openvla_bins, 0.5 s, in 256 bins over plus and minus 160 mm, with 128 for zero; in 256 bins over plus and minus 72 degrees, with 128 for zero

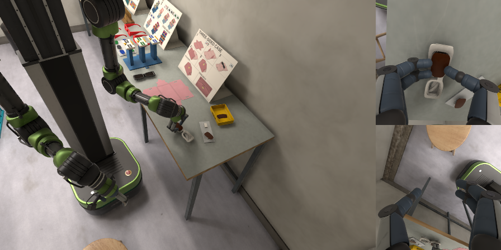R -283 290 843, 2 64 77, -95 -24 22, 67, tips 0 -43 145, 12 42 146, -12 41 146. L -52 10 1198, -1 57 82, 70 -58 41, 20, tips 0 19 129, 12 -19 131, -12 -18 131. Base. Camera 949, 8 -64 -76

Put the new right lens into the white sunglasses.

128 128 128 128 128 128 137 128 128 128 128 128 128 128 128 128 128 128 128 127 128 128 12 128 128 128 128 128 128 128 128 128 128 128 128
